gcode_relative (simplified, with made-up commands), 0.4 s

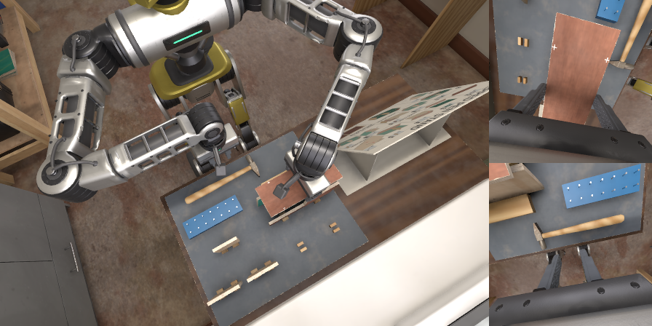R 341 -60 145, 0 -1 -100, 2 -100 1, 36. L 510 94 155, -1 0 -100, -100 0 1, 86. Base. Camera 621 -86 806, -33 11 -94, 47 88 -6

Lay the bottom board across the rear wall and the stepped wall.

T1 G91 G1 X-0.5 Y-0.2 Z0.2 A0.1 B0.0 C-0.4 S35.5
T2 G91 G1 X13.7 Y-5.1 Z-11.2 A0.0 B0.0 C0.0 S76.2
